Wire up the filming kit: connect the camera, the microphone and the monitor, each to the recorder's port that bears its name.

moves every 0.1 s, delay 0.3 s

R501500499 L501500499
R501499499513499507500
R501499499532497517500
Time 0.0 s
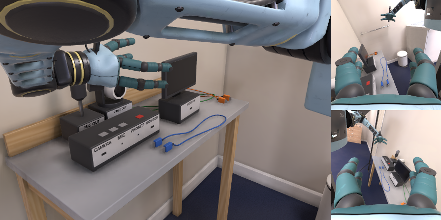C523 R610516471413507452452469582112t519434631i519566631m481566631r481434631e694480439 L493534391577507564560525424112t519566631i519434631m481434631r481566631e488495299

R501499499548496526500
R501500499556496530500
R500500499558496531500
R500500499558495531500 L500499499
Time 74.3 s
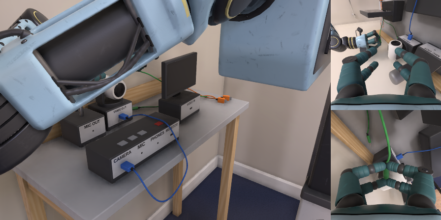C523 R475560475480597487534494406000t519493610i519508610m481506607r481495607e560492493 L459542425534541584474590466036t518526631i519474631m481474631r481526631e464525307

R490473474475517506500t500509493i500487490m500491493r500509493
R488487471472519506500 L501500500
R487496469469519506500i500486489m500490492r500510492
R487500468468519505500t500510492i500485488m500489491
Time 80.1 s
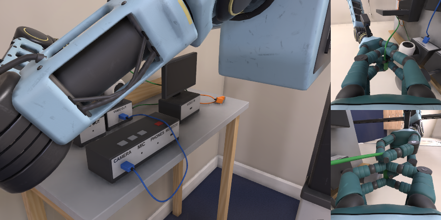C523 R455541432441528424483404478000t519494609i519507609m481505608r481495608e562517490 L460540430539526588483596479000t518505632i519493632m481489631r481512631e467532310

Rt500496501i500508501m500510503
Rm500509503r500498501
R502499501t500501500i500502501m500503501
R510495511t500501500i500499501m500498500
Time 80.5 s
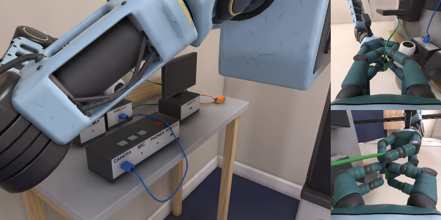C523 R455541432441528424483404477011t519485609i519512608m481512607r481486608e562517490 L460540430539526589483596479000t518505632i519493632m481488631r481511631e467532310

R517491521502500501500r500501500e519492510
R516490524507500503500i500498500e517487511
R508491519514500506500t500505500i500495500m500495500r500505500e509482509 L502502499498500501500
R494495509524499509500i500495500m500495500 L503518496489499508500
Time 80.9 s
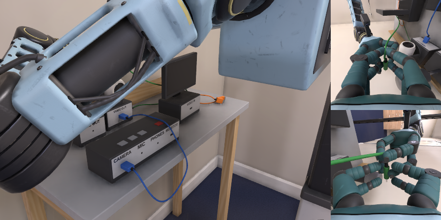C523 R456540433441528424483404478017t519484609i519517609m481518610r481484609e563517491 L460540431539526589483596479000t518505632i519493632m481488631r481511631e467532311

R482496500533499512500t500505500i500495500m500495500r500505500 L503536493480499517500
R474498494539497513500t500501499i500497499m500497499r500502499 L503547490473498523500
R471498493542496513500t500504497i500494496m500494496r500506496 L502551489470498526500
R471499492543495512500t500501500i500499500m500498500r500501500e462448484 L503552489469498526500e491492509
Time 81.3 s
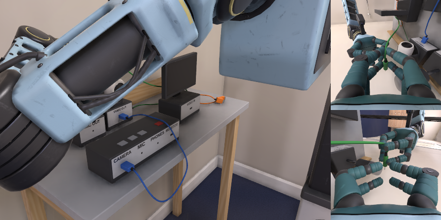C523 R458538440439536429489408463009t519488609i519513609m481513609r481487609e567511494 L461542430538531587481595475000t518505632i519493632m481488631r481511631e466531310

R471499492544495511500t500500501 L503552490469499527500e490500526
R471498493544494509500m500501502 L503552491468499526500
R471499493543493507500 L503552491468499526500
R474501494538494505500 L503551492469499525500
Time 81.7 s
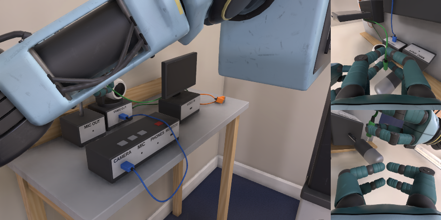C523 R448538438435555448505435424001t519492607i519508607m481508607r481492607e556497492 L462561427522567571457572445000t518504632i519493632m481488631r481511631e462526312

R480505495531495504500 L504549493471500523500
R488510497521497502500 L504544495476500519500
R495514498 L503537497482500514500
R499514499505500500500e493501492 L503524498
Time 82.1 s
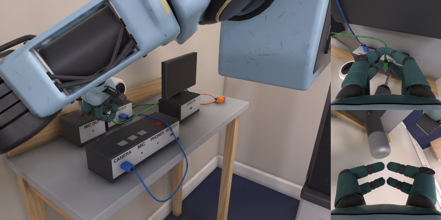C523 R438539436432568474518481403003t519490609i519510609m481509609r481491609e543482481 L462581423498592540442531425000t518504632i519493632m481488631r481511631e460529324

R501511499 L502512499495500503500
R501506499
R501505499500500500500
hold
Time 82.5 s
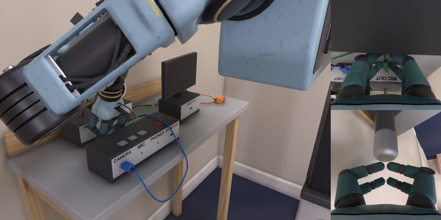C523 R434543436431571485521499402003t519490609i519510609m481509609r481491609e538480475 L462594421480596518439502421000t518504632i519493632m481488631r481511631e462534336

Rt500500501
hold
Ri500501502
Rt500500502
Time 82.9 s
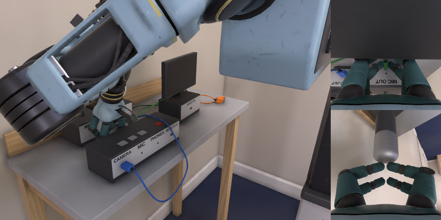C523 R434544436431570485521500402003t519490608i519509608m481509609r481491609e538480474 L462596421480597516439500421000t518504632i519493632m481488631r481511631e462534337

hold
hold
Ri500501502
hold
L498499501
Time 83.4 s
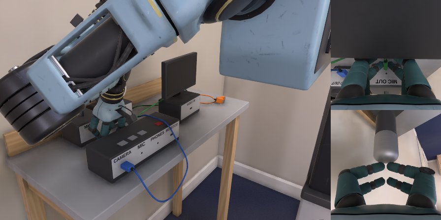C523 R434544436431571485521500402002t518491609i519509609m481509609r481491609e538480474 L462596421480597516439500421000t518504632i519493632m481488631r481511631e462534337

Ri500501502 L495498502499500499500
Rt500499502 L494497504
L493497504498500498500
Ri500501503 L493498504499500499500
L494499504
L496500503
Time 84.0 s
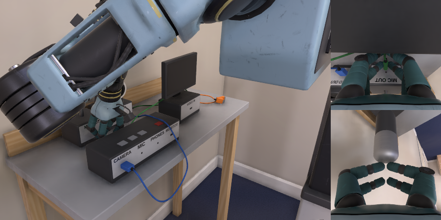C523 R434544436431571485521500402002t518491609i519509609m481509609r481491609e538480474 L460595422481597515439500421000t518504632i519493632m481488631r481511631e462534338

hold
hold
Ri500502502
hold
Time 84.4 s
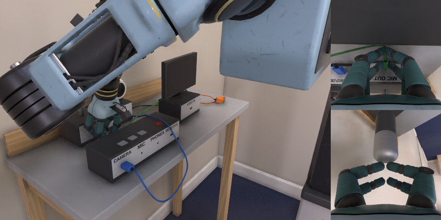C523 R434544436431571485521500402002t518490609i519509609m481509609r481491609e538480474 L458595423482597514439500421000t518504632i519493632m481488631r481511631e462534339

Lt500486493i500521489m500519491r500482491
Ri500503502 L497500503t500480489i500529482m500527485r500474485
L494500506t500479488i500530480m500529483r500472483
L491499508
L490499508
L491499507
hold
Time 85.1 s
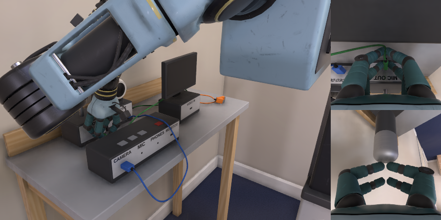C523 R434544436431571485521500402002t518490609i519509609m481509609r481491609e538480474 L458595423482597514439500421000t518504631i519494632m481489631r481511631e462534340

hold
Rt501500501i500503502
hold
hold
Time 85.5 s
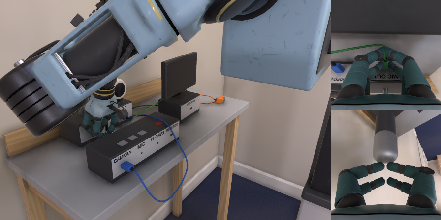C523 R434543435431570486521500402003t518490609i519509609m481509609r481491609e538480474 L456595425482597514439500421000t518504631i519494632m481489631r481511631e462533341

L497499502
L499499501
L501499499
Rt499498501 L502499498500500500500
L502499498
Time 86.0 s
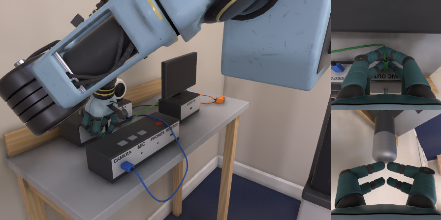C523 R435544435431571485521500402002t520491609i519509609m481509609r481491609e538480474 L456595425482597514439500421000t518504631i519494632m481489631r481511631e462533341

Ri500502503
hold
Rt500497502
hold
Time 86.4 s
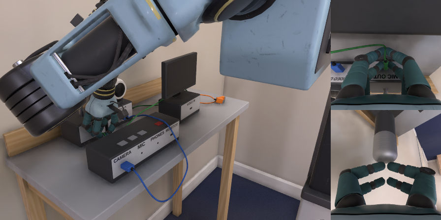C523 R434544436431571485521500402002t519492609i519510609m481509609r481491609e538480474 L456595425482597514439500421000t518504631i519494632m481489631r481511631e462533341

hold
R501501500 Lt500485492i500523486m500523488r500478488
R501496500t499497502 Lt500500497i500506495m500508496r500492496
R501490500 Lt500513500i500490499m500494500r500506500
R501486500 Lt500516500i500487500m500491500r500508500
R502488499t500501499i500499499 Lt500514500i500485500m500491500r500509500
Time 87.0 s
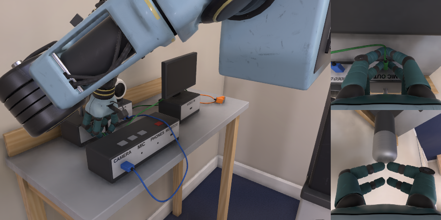C523 R434544435431571485521500402002t519491609i519509609m481509609r481491609e538479474 L456595424482597514439500421000t518504631i519494632m481489631r481511631e462533341

R503493499t500502499i500498498 Lt500506500i500492500m500494500r500506500
Li500497500m500498500r500502500
R502498501t500497499i500503498m500504500r500496500 L501499500
R508492506498503498500t500493500i500507499m500508500r500492500 L501490500m500501500
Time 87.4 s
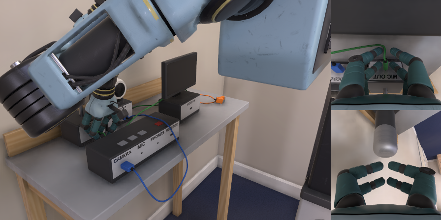C523 R434540436431571485521500402007t518488610i519512611m481509609r481491609e539478475 L457595424482597514439500421019t518518631i519483631m481482631r481518631e462533340

R517484512496507495500r500493500 L502478500500501500500
R530479522492512492500e522484516 L503471498499505500500
R540480531490517489500e530483520 L504471497497511500500
R548483538488521486500e536483522 L506476495496519500500
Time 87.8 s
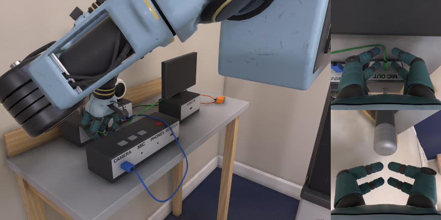C523 R435539436431571485520499402010t518487609i519513609m481512609r481488609e539477475 L457594424482597514439500421024t518520631i519480631m481480631r481520631e461533340

R551485541488523485500 L507480494494526500500
R552485541488524485500 L508483492494531499500
R551486540490524485500 L508485491494534499500
R538490529493518489500e527492510 L508485491495535499500
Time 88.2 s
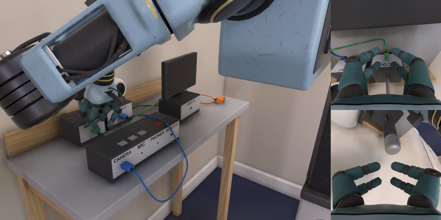C523 R447532446437577490500487401018t518483609i519517609m481517609r481483609e549471482 L458584423484598514430499429024t518520631i519480631m481481631r481520631e459530339

R521494515496510493500 L508486490495535499500
L509485490495535499500
R502500501 L508486490496535498500
L508486491497535498500
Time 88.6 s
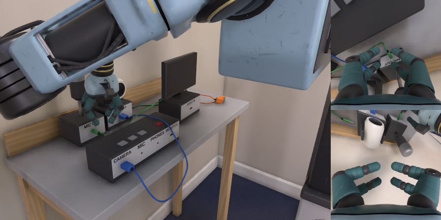C523 R464528460448585495471477407018t518483609i519517609m481517609r481483609e563467489 L460578421490599513408495462024t518520631i519480631m481481631r481520631e457525337

L509486491498534498500
L507489493498525499500
L505494496499514499500
hold
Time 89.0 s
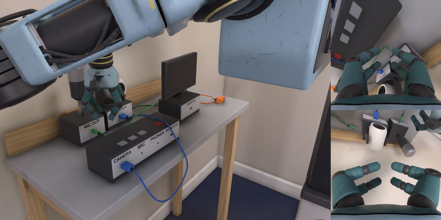C523 R465527462450587496467477408018t518483609i519517609m481517609r481483609e564467489 L463573417497599511400496505024t518520631i519480631m481481631r481520631e455521335

hold
hold
hold
B500494500
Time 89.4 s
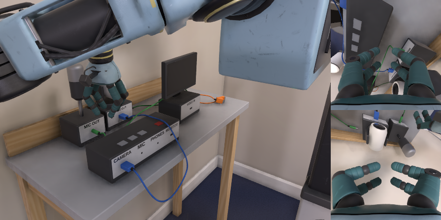C523 R465527462451587496467477408018t518483609i519517609m481517609r481483609e564467489 L465571416500600510404498528024t518520631i519480631m481481631r481520631e454519334

B500482500
L502499502 B499468500
B499456500
B499449500
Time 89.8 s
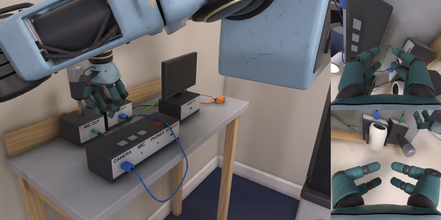C523 R465527462451587496467477408018t518483609i519517609m481517609r481483609e565467490 L465571416501599510404498528024t518520631i519480631m481481631r481520631e455519335

B498447500
B498449500
B499456501
B499468500
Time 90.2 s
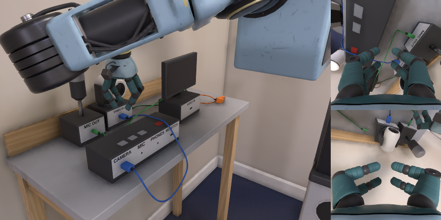C523 R477527477450587496467477408018t518483609i519517609m481517609r481483609e576467504 L477571431500600510404498527024t518520631i519480631m481481631r481520631e466520350

B499482500
hold
hold
hold
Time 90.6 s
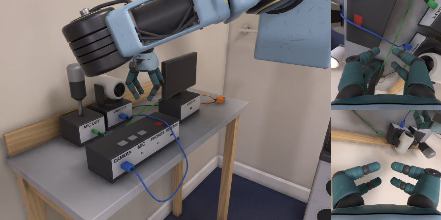C523 R490527492450587495468476408018t518483609i519517609m481517609r481483609e588467519 L489571446500600510404497527024t518520631i519480631m481481631r481520631e478519364

hold
hold
hold
hold
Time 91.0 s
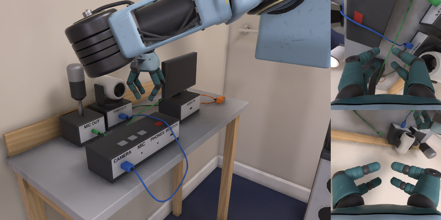C523 R489527491451587496468477408018t518483609i519517609m481517609r481483609e588467520 L489571446501599510404498527024t518520631i519480631m481481631r481520631e479519365

hold
hold
hold
hold
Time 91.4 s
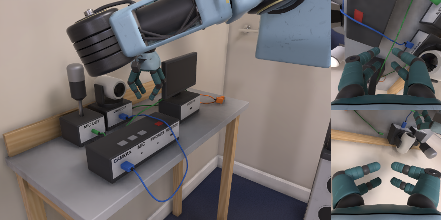C523 R490527493450587496468477408018t518483609i519517609m481517609r481483609e589467520 L490571446500600510404498527024t518520631i519480631m481481631r481520631e479519365

R508514507495511496500 L500501507500511500500
R514529513489523492500 L498503514499522499500
R519539518486531489500 L497505520499530498500
R520542520486533488500e497510503 L497505520500530498500
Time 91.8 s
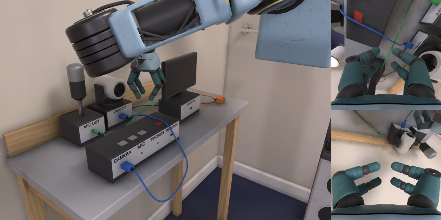C523 R490527492451587496468477408018t518483609i519517609m481517609r481483609e589467520 L490571446500600510404498527024t518520631i519480631m481481631r481520631e479519365

R520542520488534488500e496509502 L498503514501521499500
R520542519489535488500e494510501
R520541518490535488500e493511501
R520541518491536489500e493514502
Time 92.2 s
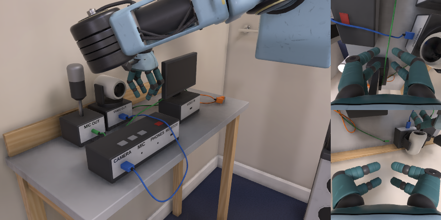C523 R495539498460592497438470427018t518483609i519517609m481517609r481483609e589470521 L488573452505600508416500555024t518520631i519480631m481481631r481520631e479519371

R520542519493536489500e494521504 L501500499500500500500
R520543520494536489500 L501500500
R520542520495536489500e494527504
R520542519496536490500e493528503
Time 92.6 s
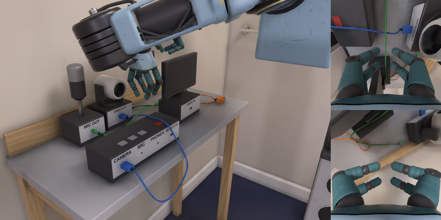C523 R502554505473596499410474465018t518483609i519517609m481517609r481483609e587474522 L488573454506599508422500562024t518520631i519480631m481481631r481520631e479519373

R520542519497537490500
R520542519499537490500e492528500
R520542519500537490500e492530499
R519539517501535491500
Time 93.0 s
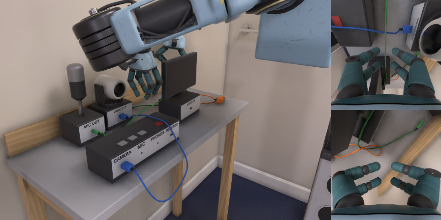C523 R509570512487599501401487509018t518483609i519517609m481517609r481483609e585482523 L488573454506599508422500562024t518520631i519480631m481481631r481520631e479519373

R513527512502524494500
R507513505
R503503501
hold
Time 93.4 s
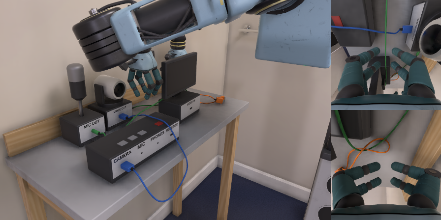C523 R516585520500600503415499552018t518483609i519517609m481517609r481483609e583492523 L488573454506599508422500562024t518520631i519480631m481481631r481520631e479519373

hold
R499501497498487500500t500498500i500502500m500502500r500497500 Li500501500r500499500
R498503495496474500500 Lt500496499i500506498m500506498r500493498
R497505494495465500500i500502500m500502500r500498500 Lt501500500i500501500m500501500r500499500
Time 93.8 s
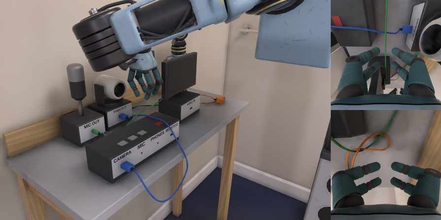C523 R517588521503600504421500561018t518483609i519517609m481517609r481483609e582494523 L488573454506599508422500562024t518520631i519480631m481481631r481520631e479519373

R497505494495463501500 Lt500496499i500506498m500506498r500493498
R498505493495463501500e496508498 Lt500500501i500499501m500499501r500502501
R497505493495463502500e498506498 L501502499
R498508494495466502500 L502512499499500501500
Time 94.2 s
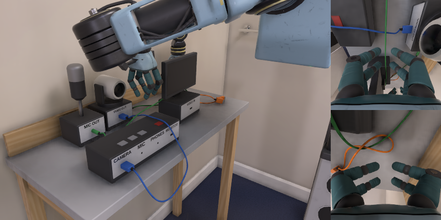C523 R517590520503600501408502539021t518481610i519519609m481519609r481481609e582496523 L488573454506599508422500562019t518518631i519483630m481483630r481516630e479519373

R498511495496471502500 L503522500
R499516497497479502500 L503527501499500501500
R500520497498487501500 L503527501499500501500m500499500
R500521498 L502523500
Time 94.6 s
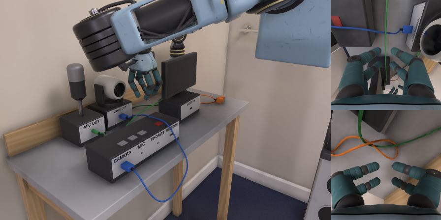C523 R516592518502600496400502495022t518481610i519519609m481519609r481481609e581499522 L488574454506599508422500562019t519518631i519483631m481483631r481517631e479520373

R500520499 L502518499
R501518499
R501516499t500505500i500495500m500495500r500505500 L501504499t500494500i500505500m500505500r500494500
R501510499
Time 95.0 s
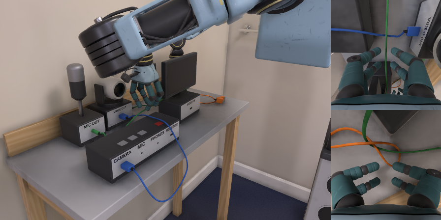C523 R515599517502600493403500475022t518481610i519519609m481519609r481481609e580504521 L489584454505600506422500562020t519518632i519482631m481482631r481518631e481523375

Rt500505500i500495500m500495500r500505500 Lt500494500i500505500
Rt500505500i500495500m500495500r500505500 Lt500494500i500505500m500505500r500494500
Rt500505500i500495500m500495500r500505500 Lt500494500i500505500m500505500r500494500
Rt500505500i500495500m500495500r500505500 Lt500494500i500505500m500505500r500494500
